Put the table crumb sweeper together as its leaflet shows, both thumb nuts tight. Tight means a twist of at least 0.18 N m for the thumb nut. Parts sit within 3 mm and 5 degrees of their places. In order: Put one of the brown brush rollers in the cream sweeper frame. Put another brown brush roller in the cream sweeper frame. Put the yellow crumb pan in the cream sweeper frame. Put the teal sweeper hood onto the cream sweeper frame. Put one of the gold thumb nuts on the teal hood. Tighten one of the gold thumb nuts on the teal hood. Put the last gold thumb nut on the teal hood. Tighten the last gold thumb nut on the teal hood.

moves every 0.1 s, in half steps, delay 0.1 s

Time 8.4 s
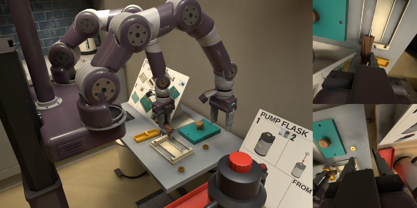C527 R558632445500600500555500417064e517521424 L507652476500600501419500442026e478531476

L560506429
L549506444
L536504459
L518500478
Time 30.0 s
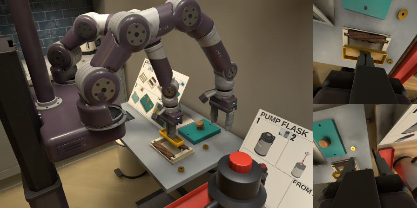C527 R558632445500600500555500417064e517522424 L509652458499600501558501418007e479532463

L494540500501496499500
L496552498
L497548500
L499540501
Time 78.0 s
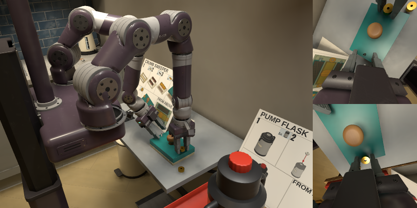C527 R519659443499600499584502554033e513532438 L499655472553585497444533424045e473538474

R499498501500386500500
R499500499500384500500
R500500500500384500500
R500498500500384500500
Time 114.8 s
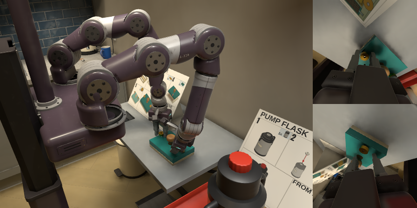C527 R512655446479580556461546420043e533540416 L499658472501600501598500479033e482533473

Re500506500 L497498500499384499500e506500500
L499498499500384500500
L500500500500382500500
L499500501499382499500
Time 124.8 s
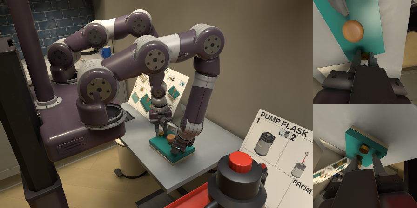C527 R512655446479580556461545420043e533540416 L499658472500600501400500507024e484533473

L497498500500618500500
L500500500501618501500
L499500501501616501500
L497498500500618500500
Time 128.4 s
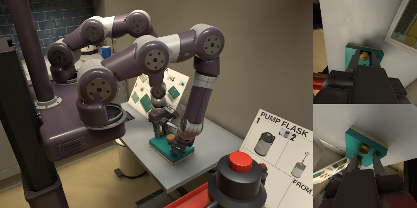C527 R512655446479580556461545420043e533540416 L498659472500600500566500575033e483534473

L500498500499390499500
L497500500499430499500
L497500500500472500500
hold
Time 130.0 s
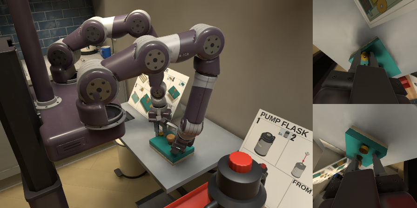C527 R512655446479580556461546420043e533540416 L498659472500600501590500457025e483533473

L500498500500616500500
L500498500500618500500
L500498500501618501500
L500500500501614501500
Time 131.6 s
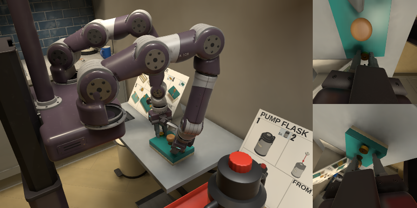C527 R512655446479580556461545420044e533540416 L498659472500600501401500485025e484533473

L499498499500618500500
L499498499500618500500
L499498499500618500500
L499500499501618501500
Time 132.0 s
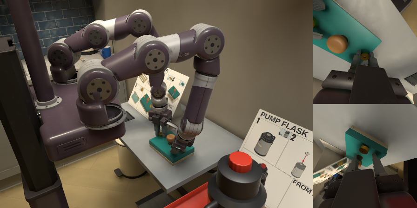C527 R512655446479580556461545420044e533540416 L499659472500600500418500557025e484533473

L497500500503616500500
L497498500500610500500
L497498500500570500500
hold
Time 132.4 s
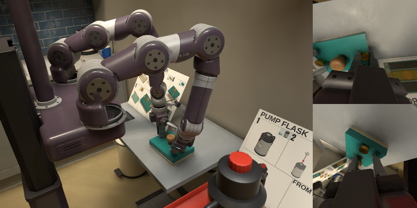C527 R512655446479580556461545420044e533540416 L499659472501600501485499599025e484533473

L499498501500504500500
hold
hold
L499498501500454500510
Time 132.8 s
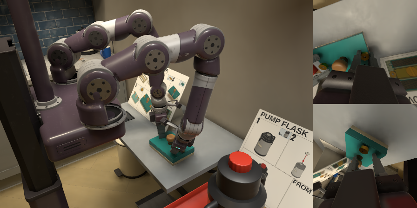C527 R512655446479580556461545420043e533540416 L499659472501600501487499599025e484533473

L497498500500406500508
L497498500499384499500
L497500500499384499500
L499500501500384500500
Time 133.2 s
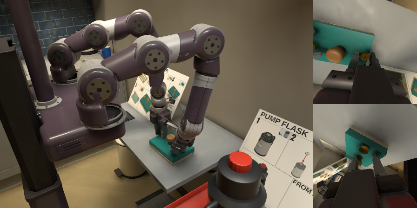C527 R512655446479580556461545420044e533540416 L499659472501600500431500572033e484533473

L499500501500386500500
L500498500499384499500
L497498500499384499500
L497498500499384499500
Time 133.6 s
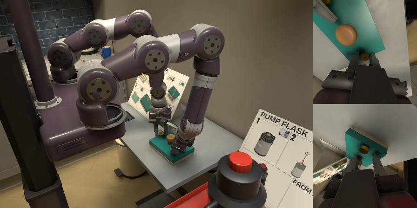C527 R512655446479580556461545420044e533540416 L499659472501600501401501486033e484533473

L497498500500384500500
L499498501500384500500
L499498501499384499500
L497500500499384499500
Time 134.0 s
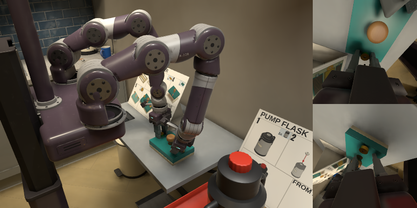C527 R512655446479580556461545420044e533540416 L499659472501600501444501417033e483533473

L497500500499384499500
L497500500497384500500
L499498501497384500500
L499498501500384500500
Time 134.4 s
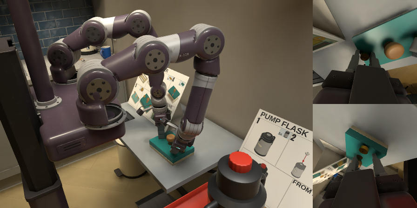C527 R512655446479580556461545420044e533540416 L499659472501600500514500401033e483534473

L499498499500384500500
L497500500499386499500
L497500500499386499500
L497498500499384499500
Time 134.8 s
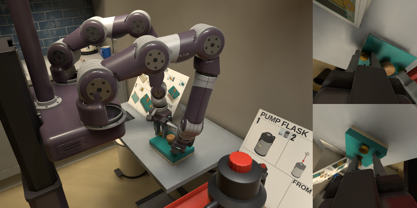C527 R512655446479580556461545420044e533540416 L499659472500600501588500453033e483534473

L500498500499384499500
L499498501499384499500
L497500500500384500500
L497498500500384500500
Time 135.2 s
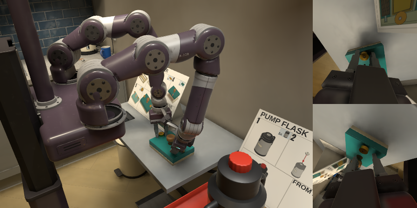C527 R512655446479580556461545420044e533540416 L499659472501600500597499525033e482534473

L497498500499392499500
L499498501499432499500
L499498501500474500500
L499498501500496500500
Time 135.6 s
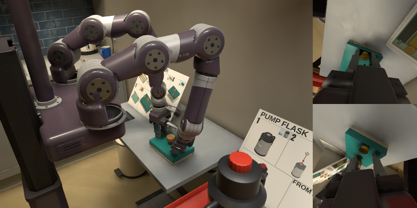C527 R512655446479580556461545420044e533540416 L498659472500600500564500577033e482534473

hold
hold
L499500499500546500482
L499500499500590500500
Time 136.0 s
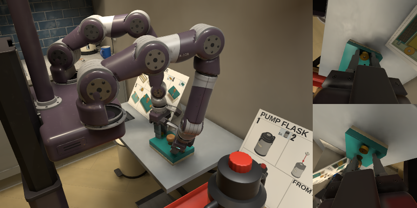C527 R512655446479580556461545420044e533540416 L499659472500600500572500569033e482534473

L499498501501612499500
L499498501501612499500
L499498501501614501500
L499498501501612501500
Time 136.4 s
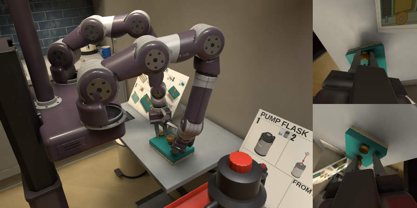C527 R512655446479580556461545420044e533540416 L499659472500600500600500495025e482534473

L499498501501612501500
L497498500501614501500
L497498500501614501500
L497498500501614501500
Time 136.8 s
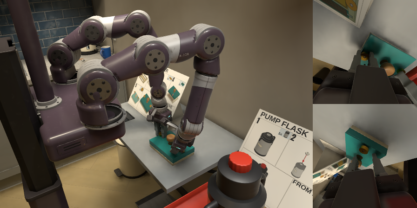C527 R512655446479580556461545420044e533540416 L499659472501600500564500423024e482534473

L497498500501612501500
L499498501501612501500
L500498500501612501500
L500498500503612500500
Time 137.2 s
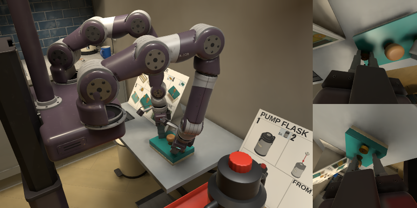C527 R512655446479580556461545420044e533540416 L498659472500600500499500400024e483534473

L500498500503614500500
L500498500501610501500
L500498500500590500500
L500498500500568500500
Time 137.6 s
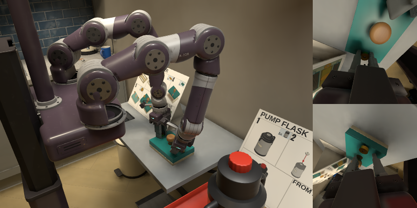C527 R512655446479580556461545420044e533540416 L499659472500600501424500435024e483534473

L499498499500558500500
L499498499500556500500
L497498500500554500500
L497498500501552499500
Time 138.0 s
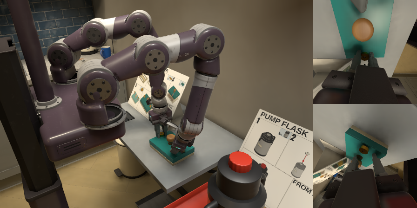C527 R512655446479580556461545420044e533540416 L499659472500600500404500471024e483534473

R497498500 L497498500500496500500
hold
hold
hold
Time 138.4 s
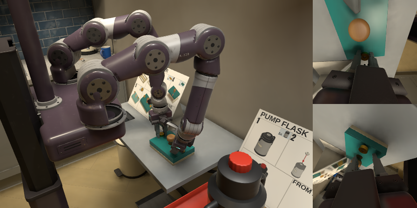C527 R512655446479580556461545420044e533539416 L499659472500600501405500469024e483534473

hold
R499502501
R499504501 L499498501500502500500
L499498501500512500500
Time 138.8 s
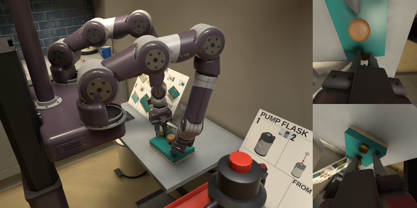C527 R512655446479580556461545420044e533540416 L499659472500600501405500470024e483534473

R499504501 L499498501500524500500
L497498500500532500500
L497498500500530500500
L497498500500520500500
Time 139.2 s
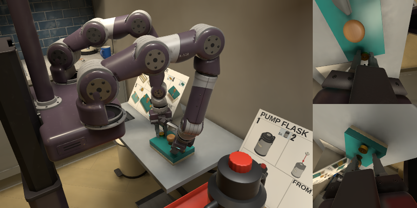C527 R512655446478580556461545420044e533540416 L499659472500600500401500487024e483534473

hold
L497498500500504500500
hold
L497498500500502500526
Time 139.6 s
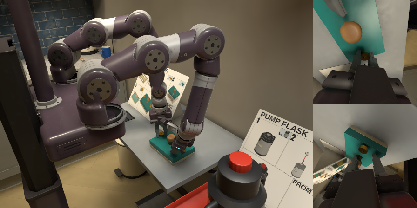C527 R512655446478580556461545420044e533540416 L499659472500600500400500491024e483534473

hold
hold
hold
R499500501 L499496501
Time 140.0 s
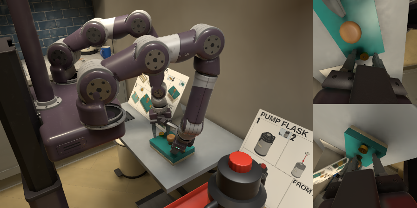C527 R512655446478580556461545420044e533540416 L499659472500600500400500491050e483534473

R497482500 L499476501
R494458497 L494454503
R488440484499500499500 L480438505
R480436469497500500500 L463436510
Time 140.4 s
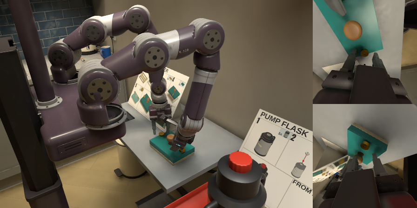C527 R511648444479580556461545420044e531532414 L497651473500600500400500491050e480526473

R475442461 L453442516
R473452459 L450452516
R477462464 L458464514
R483472472501498501500 L467474511
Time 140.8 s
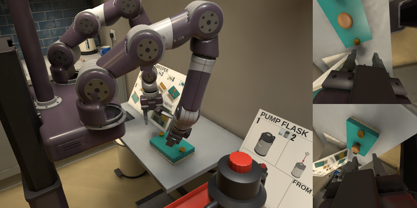C527 R507637436479581555461545420044e528522406 L488641476501600500400501491050e474515476

R488484484 L480486508
L491494502
R496500501500500500500
hold
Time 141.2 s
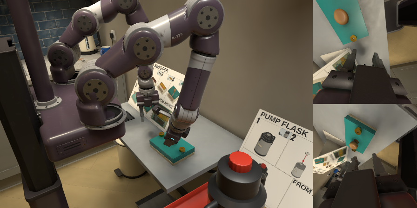C527 R506636434478580556461545420044e528520403 L486639477500600500400500491050e473513476

hold
R497498500
hold
hold
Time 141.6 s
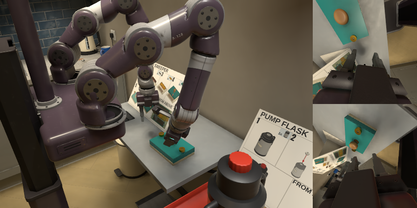C527 R506636434478580556461545420044e528521403 L486639477500600500400500491050e473513476

hold
hold
hold
hold
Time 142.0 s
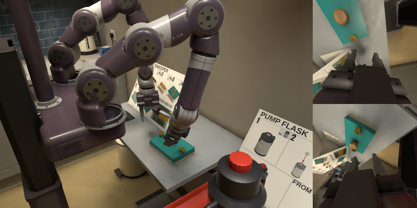C527 R506636434478580556461545420044e528521403 L486639477500600500400500491050e473513476

hold
hold
hold
hold
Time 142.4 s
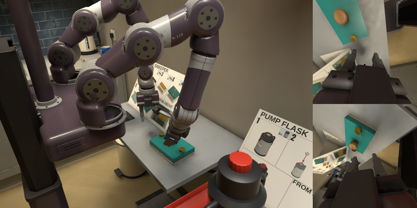C527 R506636434478580556461545420044e528521403 L486639477500600500400500491050e473513476

hold
hold
hold
hold
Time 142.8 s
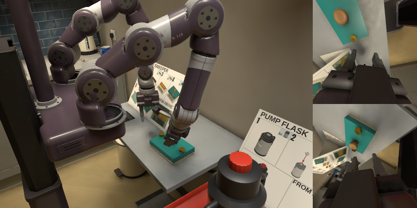C527 R506636434478580556461545420044e528521403 L486639477500600500400500491050e473513476

done
